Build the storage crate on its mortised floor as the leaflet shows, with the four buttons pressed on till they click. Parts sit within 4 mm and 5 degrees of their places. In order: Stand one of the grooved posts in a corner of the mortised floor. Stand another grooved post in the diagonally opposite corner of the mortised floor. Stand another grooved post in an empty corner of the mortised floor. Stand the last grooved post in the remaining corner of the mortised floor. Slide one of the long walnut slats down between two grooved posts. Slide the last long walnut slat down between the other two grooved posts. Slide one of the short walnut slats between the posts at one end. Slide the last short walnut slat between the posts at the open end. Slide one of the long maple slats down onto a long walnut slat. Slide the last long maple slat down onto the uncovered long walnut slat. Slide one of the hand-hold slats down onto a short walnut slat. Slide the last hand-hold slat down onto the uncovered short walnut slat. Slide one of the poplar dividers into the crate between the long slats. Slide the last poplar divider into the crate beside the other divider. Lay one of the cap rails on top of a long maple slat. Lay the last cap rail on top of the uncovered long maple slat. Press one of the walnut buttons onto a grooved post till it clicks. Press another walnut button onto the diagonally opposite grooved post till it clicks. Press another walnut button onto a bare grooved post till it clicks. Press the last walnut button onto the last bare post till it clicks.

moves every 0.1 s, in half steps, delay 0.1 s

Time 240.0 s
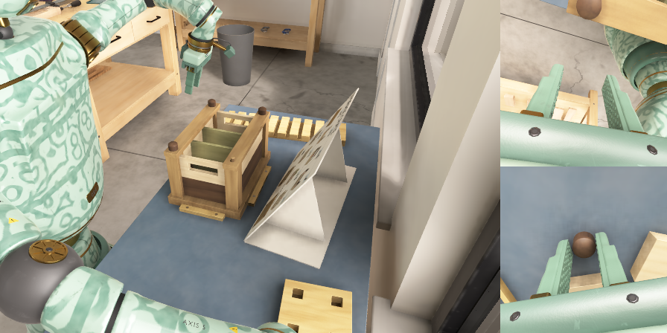C537 R504669300500600500469500405023e437589312 L454614497475597506475500403044e418557547

hold
R500492500
R500476500
R499464502
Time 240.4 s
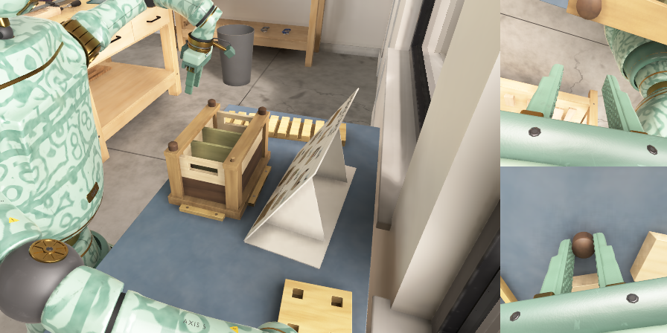C537 R504667300500600500469500405023e437588312 L454614497475597506475500403044e418557547

R499458502
R497460515
R494462539
R491460564
